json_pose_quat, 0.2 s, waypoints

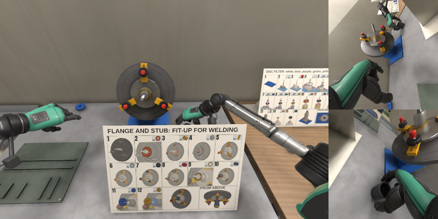R 514 -229 34, 0 0 -100, 51 86 0, 61, tips 15 9 124, 24 85 125, 6 85 125, -10 40 66, -21 39 59. L 538 263 162, 60 -3 -80, -29 93 -25, 44, tips 15 -6 125, 15 -88 126, 6 -43 75, -10 -41 66, -21 -39 60. Base. Head -12 40. Camera 94 -18 566, 73 -16 -66, -21 -98 1
{"right": {"position": [0.514, -0.229, 0.034], "rotation": [0.002, 0.264, 0.965, -0.001], "gripper": 0.061, "thumb": [0.015, 0.009, 0.124], "index": [0.024, 0.085, 0.125], "middle": [0.006, 0.085, 0.125], "ring": [-0.010, 0.040, 0.066], "little": [-0.021, 0.039, 0.059]}, "left": {"position": [0.538, 0.263, 0.162], "rotation": [0.305, -0.178, 0.933, -0.076], "gripper": 0.044, "thumb": [0.015, -0.006, 0.125], "index": [0.015, -0.088, 0.126], "middle": [0.006, -0.043, 0.075], "ring": [-0.010, -0.041, 0.066], "little": [-0.021, -0.039, 0.060]}, "base": [0.000, 0.000, 0.000], "head": [-0.215, 0.700]}

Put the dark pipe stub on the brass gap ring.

{"right": {"position": [0.514, -0.230, 0.034], "rotation": [0.004, 0.269, 0.963, -0.002], "gripper": 0.050, "thumb": [0.015, 0.014, 0.124], "index": [0.024, 0.079, 0.125], "middle": [0.006, 0.080, 0.125], "ring": [-0.010, 0.039, 0.065], "little": [-0.021, 0.039, 0.060]}, "left": {"position": [0.538, 0.264, 0.163], "rotation": [0.306, -0.171, 0.934, -0.072], "thumb": [0.015, -0.005, 0.125], "middle": [0.006, -0.043, 0.074], "ring": [-0.010, -0.041, 0.065], "little": [-0.021, -0.039, 0.058]}, "head": [-0.211, 0.700]}
